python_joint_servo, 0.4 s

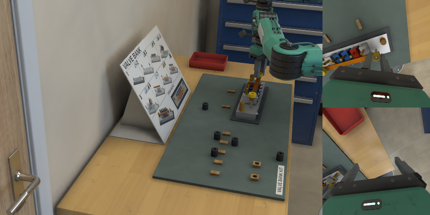R joints 92 15 -85 68 -90 96 -127, 704 -51 151, 0 0 -100, 0 -100 0, 110. L joints 88 45 -87 104 88 -91 -131, 580 213 95, 1 0 -100, -18 -98 0, 25. Torso joints 567. Base. Camera -92 1880 837, 50 -74 -46, -82 -57 2
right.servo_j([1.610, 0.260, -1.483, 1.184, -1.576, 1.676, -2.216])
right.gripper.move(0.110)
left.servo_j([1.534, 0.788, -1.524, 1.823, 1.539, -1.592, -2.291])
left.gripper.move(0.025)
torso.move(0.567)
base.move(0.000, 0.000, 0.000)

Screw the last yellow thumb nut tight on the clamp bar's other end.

right.servo_j([1.615, 0.259, -1.480, 1.183, -1.572, 1.681, -2.216])
left.servo_j([1.553, 0.788, -1.539, 1.826, 1.548, -1.590, -2.889])
left.gripper.move(0.000)
torso.move(0.563)
